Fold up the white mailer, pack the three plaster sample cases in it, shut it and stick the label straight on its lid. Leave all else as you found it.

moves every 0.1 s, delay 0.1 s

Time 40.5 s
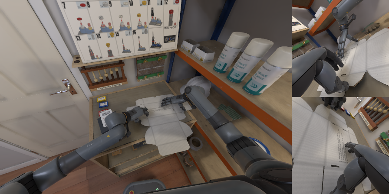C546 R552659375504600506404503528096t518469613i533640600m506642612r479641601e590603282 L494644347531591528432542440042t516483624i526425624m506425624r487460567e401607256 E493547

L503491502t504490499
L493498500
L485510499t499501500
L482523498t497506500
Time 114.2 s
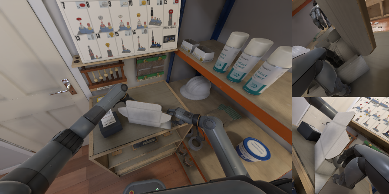C546 R536638338461587530431450553032t519526623i526575625m506575624r487540567e582615226 L479654361503600499402503521064t517493624i527413625m506413624r487460567e424598288 E493547

Rt498494501
Rt498493501
Rt499493501
Rt499493501
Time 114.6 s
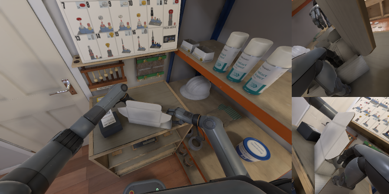C546 R536638338460587530431450553036t517523623i526575625m506575624r487540567e582615226 L479654361503600499402503521064t517493624i527413625m506413624r487460567e424598288 E493547

Rt499494500
R505498503t500497500 Lm500496503
R516491505499499499500
R531493509498498498500
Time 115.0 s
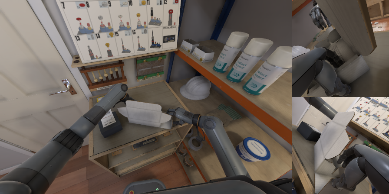C546 R537637338461587530431450553044t516515624i526575625m506575624r487540567e582614226 L479654361503600499402503521064t517493624i527413625m506413624r487460567e424598288 E493547

R545504513498500497500t500502500
R551515515496500495500t500503500e515495515
R551522513493499491500t500503500
R543526511491497487500
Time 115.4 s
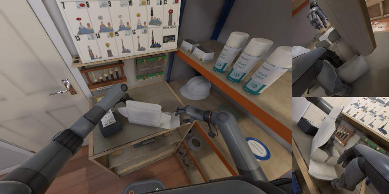C546 R554639342465590526428456554043t516516624i526575625m506575624r487540567e589612231 L479654361503600499402503521064t517493624i527413625m506413624r487460567e424598288 E493547

R529529508489494483500
R515528506488491482500
R505524504489490483500
R500516503493492488500 Lm500495503
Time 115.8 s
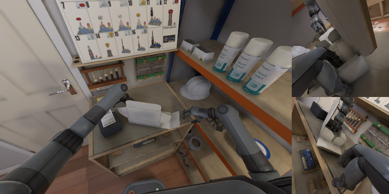C546 R569651344485598509416482551041t516518624i526575625m506575624r487540567e598607242 L479654361503600499402503521064t517493624i527413625m506413624r487460567e424598288 E493547

R499507502497497494500
hold
R500501502500500500500
R500501502
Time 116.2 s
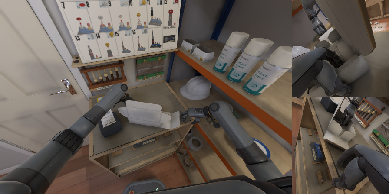C546 R570655344496600502411496546041t516518624i526575625m506575624r487540567e600606247 L479654361503600499402503521064t517493624i527413625m506413625r487460567e424598288 E493547

hold
R493501503500498501500t500497500i500504500m500504500
R481501506500496501500 Lm500495502
R475499508503495506500
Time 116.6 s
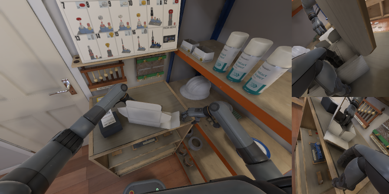C546 R568655344495600502411495545042t516517624i526576625m506576624r487540567e600606247 L479654361503600499402503521064t517493624i527413625m506413625r487460567e424598288 E493547

R477498505507496515500
R479499504508497521500m500502500 Lm500494502
R482496504510498523500
R482496503510498524500
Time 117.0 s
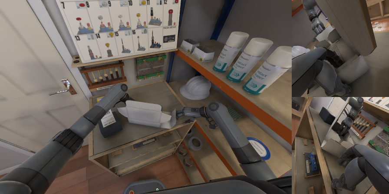C546 R558653346475596510412473538048t516515624i526579625m506579624r487540567e595609247 L479654361503600499402503521064t517493624i527413625m506413624r487460567e424598288 E493547

R480497503509497524500
R477497504509496524500
R473498505508495524500 Lm500495503
R469498506507495520500
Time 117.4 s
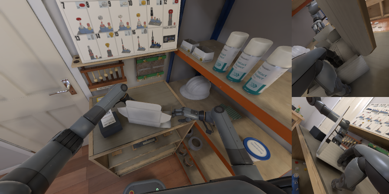C546 R548650347442578522427438528046t516515624i526576624m506579624r487540567e586615247 L478654361503600499402503521064t517493624i527413625m506413624r487460567e424598288 E493547

R466498507505494514500i500505500m500499500
R467493507502494507500i500504500
R470484507499496499500i500503500
R473481507497497490500i500501500 Lm500494503
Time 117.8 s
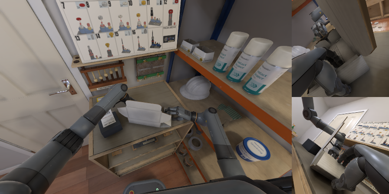C546 R534647349424561522441421517050t516513624i527580625m506579624r487540567e578619253 L479654361503600499402503521064t517493624i527413625m506413624r487460567e424598288 E493547

R473484506495496482500t501503499i500499500
R476491506494495477500t501504499m500499500
R483499505494496475500t501509499i500497500m500497500r500500498
R489504504495497477500i500497500r500500497
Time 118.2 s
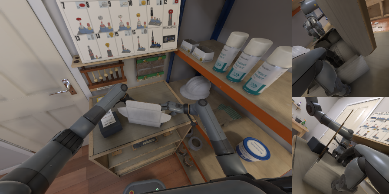C546 R523641351440579513423439517051t516512623i527580625m506579624r487540567e582616257 L478654361503600499402503521064t517493624i527413625m506413625r487460567e424598288 E493547

R493505503496498480500i500497500m500496500
R496504502497499486500t501506500i500497500r500500497
R498502502m500496499r500500497
Rt501503500
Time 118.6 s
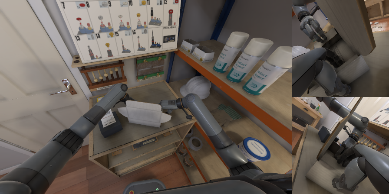C546 R520642351466594506408465517043t516518623i526576625m506577625r487540563e587613264 L479654361503600499402503521064t517493624i527413625m506413625r487460567e424598288 E493547

Ri500499500m500497500r500501498
Rt500501500m500499500r500501500 Lm500494502
R500502502r500500501
Ri500501500r500500502
R501503502r500500502
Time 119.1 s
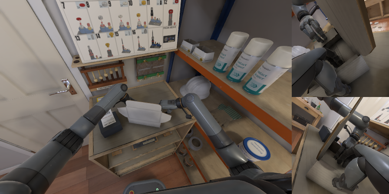C546 R520642351466594506408466517041t516518623i526575625m506575624r487541562e587612264 L478654361503600499402503521064t517493624i527413625m506412624r487460567e424598288 E493547

Rt501500500r500500502
Rr500500502 Lm500495502
hold
Rr500500501
R499502503499500498500t500503500i500499500m500498500
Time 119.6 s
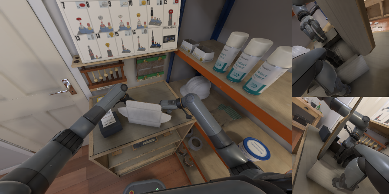C546 R520643351466594506408465517041t517518623i526576625m506575624r487541564e587613264 L478654361503600499402503521064t517493624i527413625m506412624r487460567e424598288 E493547

R496505505498499490500t500506500i500497500m500497500
R493507507497499482500r500500499
R495508506498500482500t500506499i500497500m500496500 Lm500495503
R498508504501501486500t499507499 Lm500495503
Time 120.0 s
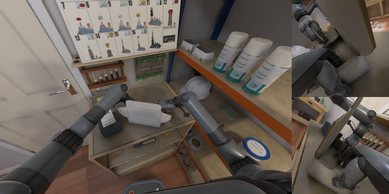C546 R519644352480598504404479517038t518519624i526574625m506573624r487541564e587611269 L478654361503600499402503521064t517493624i527413625m506413624r487460567e424598289 E493547

R499508503502500488500t499509498i500497499m500497499r500500499
R500508502502500488500t499510498i500497499m500496499
R500508502503501489500t500510498i500496499r500500499
R500508501503501491500t500509499m500496500r500500499
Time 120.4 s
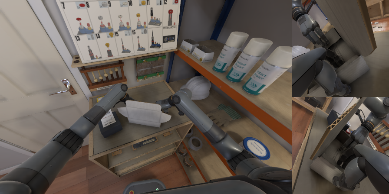C546 R520646353500600506402499517031t517523623i526571624m506571624r487541563e587609273 L478654361503600499402503521064t517493624i527413625m506413624r487460567e424598289 E493547

R501507501503500494500t501509499i500497500m500496500r500500499
R502506501503500497500t501510499i500496500m500496500r500500499
R502506501502500499500t501511498i500495500m500495499
R502505502501500500500t501511497i500494499m500494498r500500499
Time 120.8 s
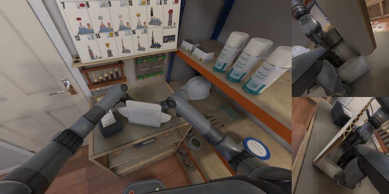C546 R521648352510599511402508518023t517528622i525567624m506567624r487541562e588609272 L479654361503600499402503521064t517493624i527413625m506413624r487460567e424598288 E493547

R503505502t501512497i500493499m500493498
R503506502t502512497m500493498r500501499e498502495
R503505502t502512497i499492498m500492498e498502496
R504505502t502514497i499491498m500491497r500500499 Lm500495503
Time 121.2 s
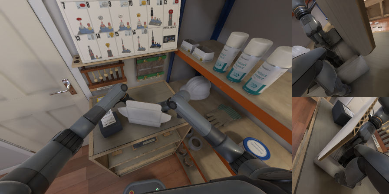C546 R522649352510599513402507518018t517531622i525566624m506565624r487541561e588609271 L479655361503600499402503521064t517493624i527413625m506412625r487460567e424598289 E493547

Rt502514496i499490497m500490496r500500499
Rt502515496i499489497m500489496
R503505502
Rt502516495i499488496m500488495r500500499
